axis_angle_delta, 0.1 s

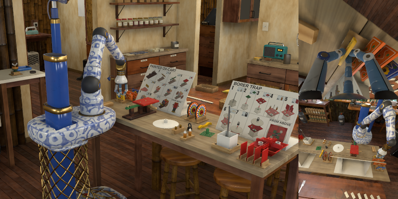R 465 209 49, -1 -1 -100, 100 0 -1, 5, tips 0 -16 147, 7 5 146, -6 4 146. Base. Camera -1135 -1701 751, 67 68 -28, 71 -70 1

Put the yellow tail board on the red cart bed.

position: 0.0 -0.3 1.9; gripper: 0.0; thumb: 0.0 0.5 -0.3; index: -0.5 -0.4 -0.3; middle: 0.5 -0.4 -0.3
base: 0.0 0.0 0.0
